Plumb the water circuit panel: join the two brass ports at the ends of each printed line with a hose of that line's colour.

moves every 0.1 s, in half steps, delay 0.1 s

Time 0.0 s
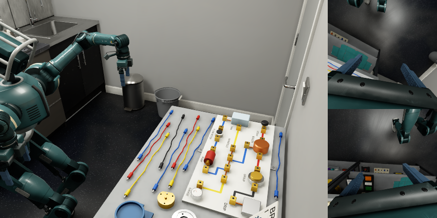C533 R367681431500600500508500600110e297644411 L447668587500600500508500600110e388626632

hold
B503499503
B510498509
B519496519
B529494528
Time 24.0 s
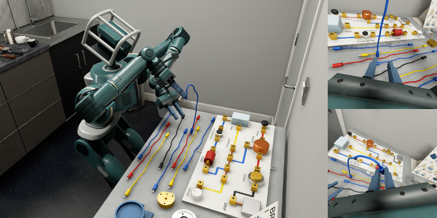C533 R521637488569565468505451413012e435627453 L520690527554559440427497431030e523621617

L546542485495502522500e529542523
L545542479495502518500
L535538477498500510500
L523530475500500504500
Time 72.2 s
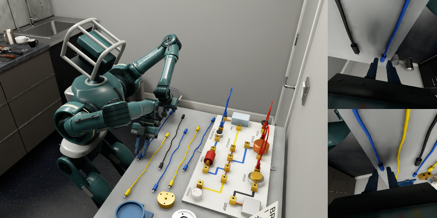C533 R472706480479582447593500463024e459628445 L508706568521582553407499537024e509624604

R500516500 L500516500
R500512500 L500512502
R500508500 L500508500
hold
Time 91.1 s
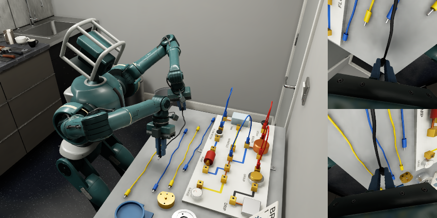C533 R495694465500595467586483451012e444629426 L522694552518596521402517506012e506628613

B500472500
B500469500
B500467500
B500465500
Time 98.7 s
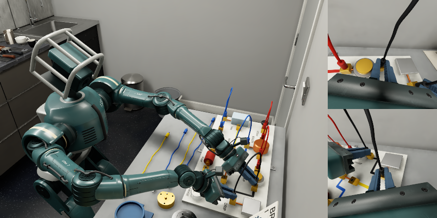C533 R560697415582556510514498401012e444659391 L584697431567553449440499420012e499663515

L504562500
hold
hold
hold
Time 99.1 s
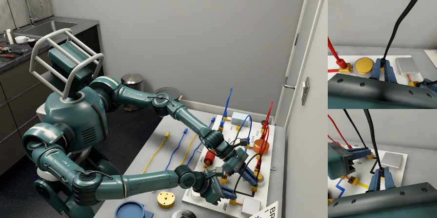C533 R560698415582556510514498401012e444659391 L584698431568553449440500420012e499664515

R502564490 L504556500
R502556490500502514500 L504550500508500510500
R500542492500500510500 L504540500506500508500
R500528494498500508500 L502526500504500504500
R500514498498502504500 L500514500502500502500
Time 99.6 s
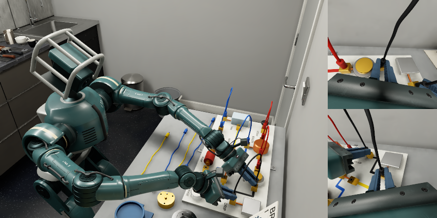C533 R560698415582557511514498401012e443659391 L584698431567554449440499420012e499663516

R500500498500502502500 L500502500500500502500
R500494500500500500500 L500496500500500500500e500484502
R500488500 L498492500
hold
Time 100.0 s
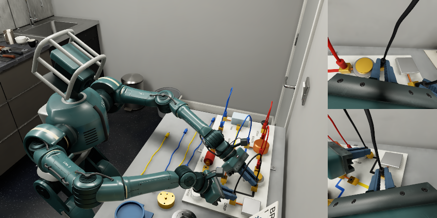C533 R560698415582557510514498401012e443658390 L584697431567553449440499420012e500660518

L498490500
L498490500498500498500
hold
hold
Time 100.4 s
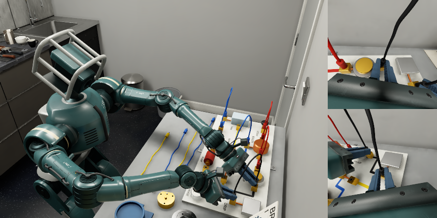C533 R560698415581558510514498401012e443658390 L584697431567554449440500420012e500659518

R498496502500500500500 L498496502500500500500
hold
hold
hold
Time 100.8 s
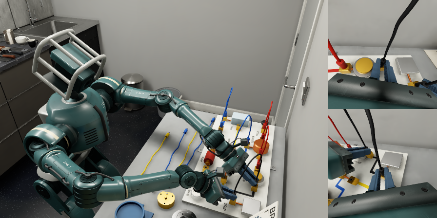C533 R560698415581558510514498401012e443658390 L584697431567554449440500420012e500659518

hold
R498498502
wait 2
R498496502500500500512 L498496502500500500510
R500494502500500498500 L498494500500500500508
R500492502500500496500 L498498500498500498500
L500504500
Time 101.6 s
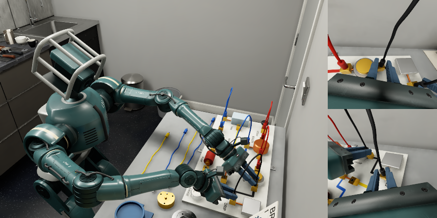C533 R560697416581557510514498401023e443657391 L584696431567554449440499420020e500659518

R498506498500500502500 L500506502502500500500
R494504498498498504500 L496502504506502502500
R488498498496496506500 L490496508508504504500
R480488497492494512500 L484488513512506504500
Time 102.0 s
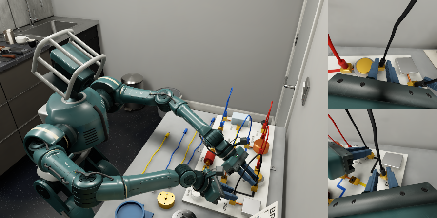C533 R560697415581558510515497401024e443657390 L583697432567554449440500420020e500659518

R474480499490492516500 L479480519518510505500
R470474501485488520500 L477474525524514507500
R470470503483486521500 L477468529530518507500
R472466507481486523500 L475466531532520509500
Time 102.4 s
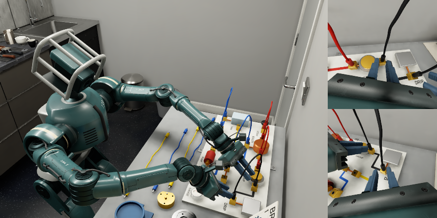C533 R555693415574567510521491403024e441653390 L580693436562563452434508425020e501654522

R474466509481484525500 L475466537532520509500
R470468515481484525500 L472470549532518509500
R463472519479484525500 L468474559532518509500
R457478521479484525500 L464478571532520509500
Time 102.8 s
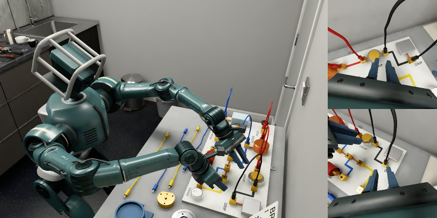C533 R548686417559580508534484408024e443647394 L574686444551577461423519439020e501647526

R453486521481484525500 L459484581532520509500
R447492524481484525500 L457492589532518509500
R445496526481486525500 L455498593534518509500
R445500526481486523500 L455500595534520509500
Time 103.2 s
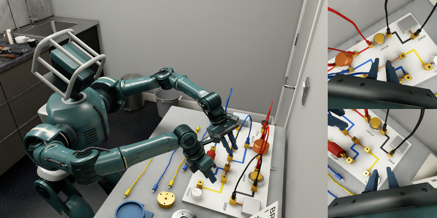C533 R538682422543590501549478415024e444640397 L565682461541588474414527456020e502640538

R445502526481484523500 L455502597532520511500
R443504526481484525500 L455504599532518511500
R445506526481486525500e503476522 L455506599532518509500
R445510524481486525500 L457510599532518509500e488482558
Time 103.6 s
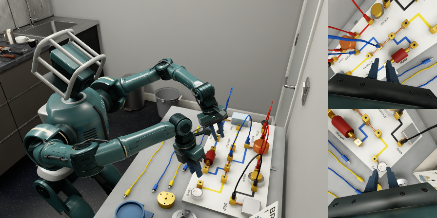C533 R526682428526596492562477425024e444636400 L555682481531594490407528476020e501635552

R447510524481484525500 L457514599532518509500
R449516524481484525500 L461516597534518509500
R451518522481484525500 L463520593534518509500
R455522521479484525500 L467524587534518509500
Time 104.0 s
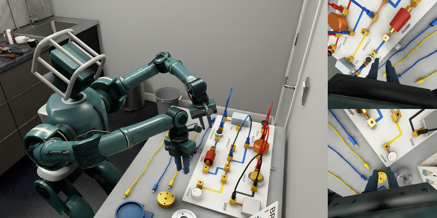C533 R513685434508597478575480437024e446632406 L545685505525596511403525499020e498632567

R461524519479486525500 L473528581534518509500
R471528517481486525500 L484528572532518509500
R480530511481486525500 L492530562532518509500
R488532508481484525500 L498534550534518509500
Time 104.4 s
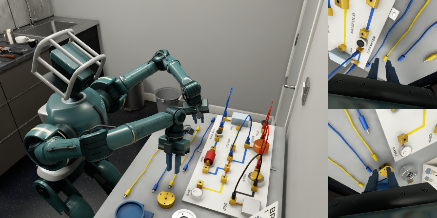C533 R506690438495594466584486447024e449633411 L540690520522593529403518515020e497633572

R494532506483484525500e527508547 L505534538532518509500e506502484
R498530502483486521500e520502549 L507530526528518509500
R500524500485488518500e519506541 L505526516524514507500
R500518500490492514500 L502520508518510505500
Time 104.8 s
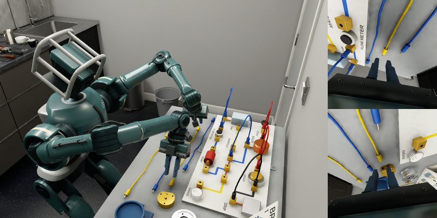C533 R505697439482585451591496460024e456635423 L540697529521585548406504533020e499635569

R500512498494496508500 L502512502512506502500
R500506500498498504500 L500506500506504502500
hold
R500500500500500500500
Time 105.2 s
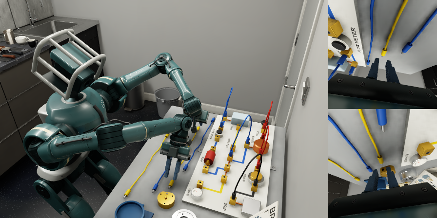C533 R505699439479582447593500463024e457637425 L540700530521582554407500537020e500635567

L500500500
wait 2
R502506502 L500508500500500500504
R502514504 L500516500
R504522506500498500500 L500522500498498500500
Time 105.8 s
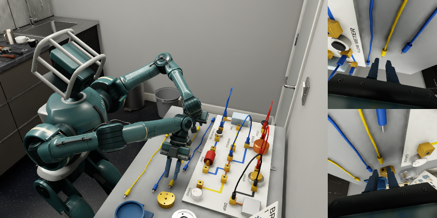C533 R505700439479582447593500463024e457637425 L540700530521582554407500537023e500636567

R504524508 L500526500
R502524506 L500524500
R502524502 L500520500
R500520500 L500516500
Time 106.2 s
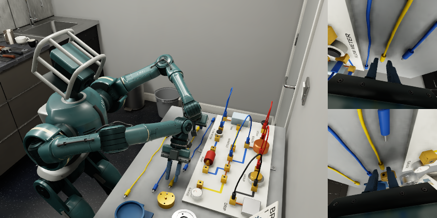C533 R505705440479582447593500463024e459640426 L540705530520582553407500536024e501638566

R500516500 L500514500
R500512500 L500512500
R500508500 L500508500
R500504500
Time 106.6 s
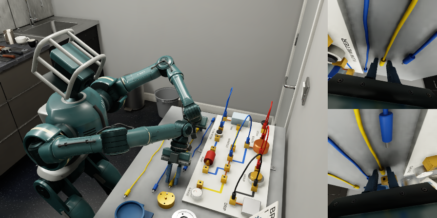C533 R505708440479582447593500464024e459641426 L540708530521582553407500536024e502639566

hold
hold
R500502500500500500476 L500504500500500500476
hold
hold
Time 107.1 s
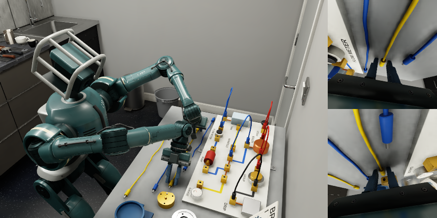C533 R505709440479582446593500464021e459642426 L540709530521582553407500536024e502639566

hold
hold
hold
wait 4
R502500498502500498500 L504500500498500500500
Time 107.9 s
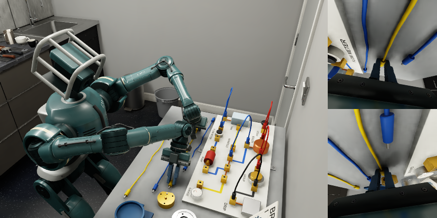C533 R505709440479582446593500463012e459642426 L540709530521582553407500536012e502639566

R502494498504502496500 L504494500494498500500
R502482500508506490500 L502482500488494498500
R500468502512510484500 L498468500480490495500
R500458504515514478500 L498458498474486495500
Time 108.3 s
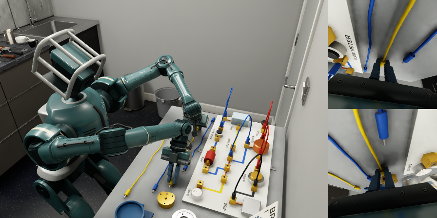C533 R506706440482585451592497461012e458640424 L541706530520585549406503533012e501639568

R500452504519516477500 L498454494470484497500
R502452508521516475500 L496452490468484495500
R504454508521516473500 L494452486466484495500
R506456508521518473500 L495454476466484495500
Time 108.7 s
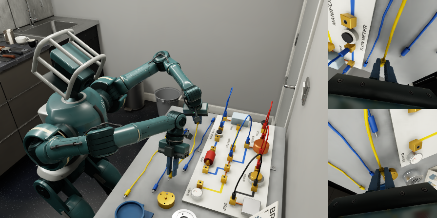C533 R506695442496594467584485448012e450632413 L540695528519594527403514518012e496637580

R510458504521518475500 L499460464466482495500
R514464498521516475500 L504464448466482495500e494492504
R516468495521516473500e465486465 L508468434466484497500e498490492
R522472493521516473500 L512472422466484495500
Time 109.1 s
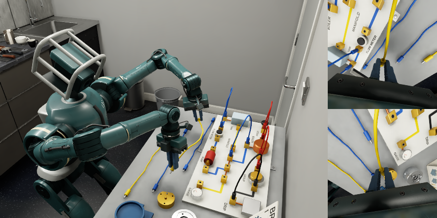C533 R508687442510597480574479436012e445629407 L540687519520598508402520503012e495636582

R526476493521518473500 L517476414466482495500
R530484493521518473500 L519484407466484495500
R532488491521516473500 L519488401466484495500
R532494491521516475500 L519492397464484495500
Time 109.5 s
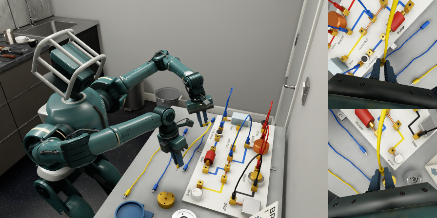C533 R515682440530595494559476423012e437629398 L544682497524596484404522483012e498635573

R532496491521516475500 L521496395466484495500
R534498493521516475500 L523498395466484495500e514504450
R534500493521516473500 L521500393466484493500
R534502493521516473500 L521502397466484493500
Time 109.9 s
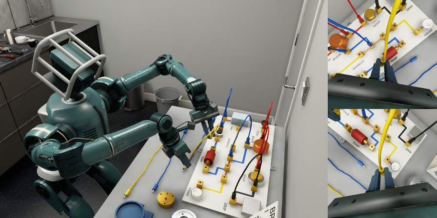C533 R522682438546589503546479414012e435631394 L549682477530589466407519468012e501637565

R532506493521516473500 L523504399466484495500
R530510491521516473500 L525510405466482495500
R530516489521518473500 L523516413466482495500
R526522487521518475500 L522522427466482493500
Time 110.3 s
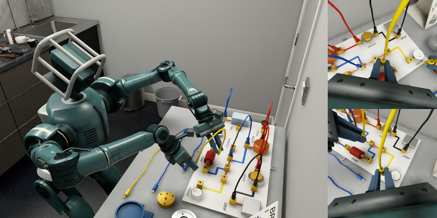C533 R529684436566575509529486405012e431637388 L554684453540576448414511450012e504641551

R520526487519516475500 L522526443466484493500
R514526488519514477500e491524482 L517524459468486495500
R510522492517512481500 L511522472474488495500
R506516494510510486500 L506516486482490495500e502508496
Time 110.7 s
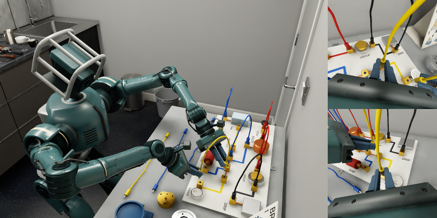C533 R533689434577562511519494402012e430641385 L558688444548562438420503441012e505645548

R502512498506506490500 L502512494490494500500e500502500
L500504498494498500500
hold
R500500500 L500502502
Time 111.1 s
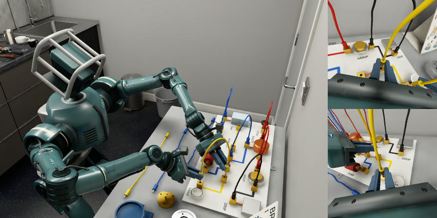C533 R533691434582557511515497401012e429645383 L558690443551557435422500438012e505646548

R500500498500502500500
hold
hold
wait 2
R500502502 L500504498
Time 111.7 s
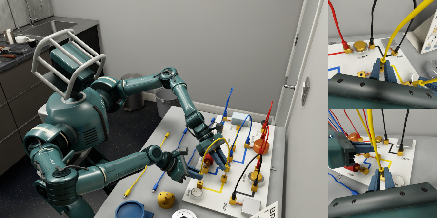C533 R533691433582557510514497401012e429646383 L558690443551557436422500438012e505646548

R500504502 L498508498
R502508504 L496512498
R502510504502500500500 L496514498
R500512504 L498514498
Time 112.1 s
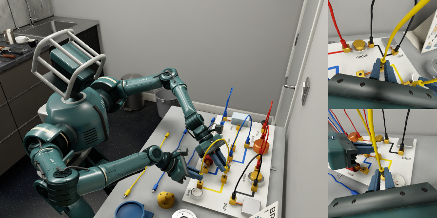C533 R533692434582557510514497401012e430646383 L558692442551557436422500438012e505647548

R500514502 L498514498
R500514500 L498514498
R500512500 L500514500
R500512500 L500512500
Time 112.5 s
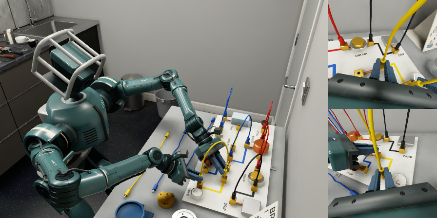C533 R533695434582556510514498401012e431648382 L557695442551556435422500438012e506649547

R500512500 L500512500
R500512500 L500512500
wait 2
R500514498 L502516500
R500518498500500504500 L502520500504500502500
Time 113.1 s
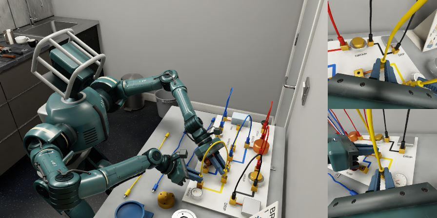C533 R533695434582556510514498401012e431649382 L557695442552556435422500438012e506649547

R500526496500500506500 L504526502506498504500
R500532494500502508500 L504532504506498504500
R502538494500502510500 L506540504506498506500
R500544492500502512500 L506548506508498506500
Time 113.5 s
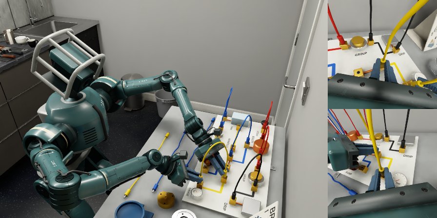C533 R533696434582556511514498401012e431650382 L557696442552556436422500438012e506650547

R500552490500502514500e510498508 L508556506512498508500
R500558488e510502508 L508564508e500508486
R500560488497504516500e512508506 L510560510512498508500e500506488
R500562488 L510562510514496510500
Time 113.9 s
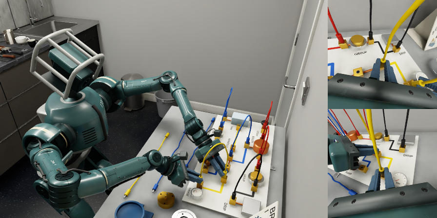C533 R533696434582556511514499401012e431649382 L557697442551556435422500438012e506650546

R500556488497502516500 L510564510
hold
hold
R500550488 L510558510512496508500
R500544490498502514500 L508552508
